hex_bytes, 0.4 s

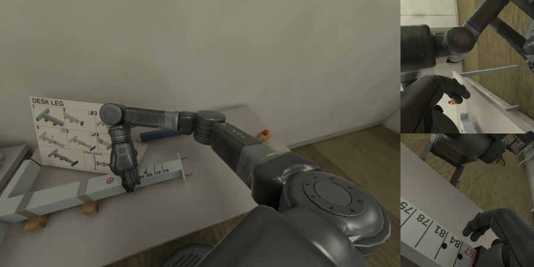R -225 482 276, -4 100 -2, 30 -1 -95, 63, tips 15 7 124, 24 86 125, 6 86 125, -10 41 64, -22 40 58. L -432 405 -159, 16 66 74, -98 -1 22, 81, tips 15 2 124, 23 -94 125, 6 -95 125, -10 -41 66, -22 -40 59. Base. Head -37 42. Camera 579, 2 70 71, 100 -3 0

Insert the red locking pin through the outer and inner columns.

9E67295B284186DA7C57B8008008008008008008008008008007F480A800800800800800800800800800266800800800800800800800800800800800800800800800800800800800800
